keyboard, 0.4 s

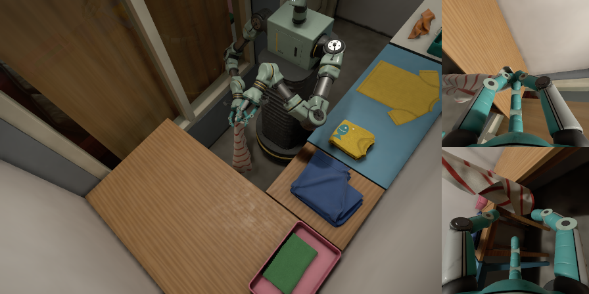R -115 1369 852, -3 31 -95, -6 95 31, 63, tips 0 -40 147, 34 20 147, -34 20 147. L -79 1020 660, -59 41 -70, -22 -91 -35, 0, tips 0 7 148, 1 -3 146, -8 -3 149. Base. Camera 2204, -14 88 45, 99 16 0

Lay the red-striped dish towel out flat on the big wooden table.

R> a3 s9 l1 x8 thumb 0 5 0 index -4 -3 0 middle 5 -3 0 L> z45
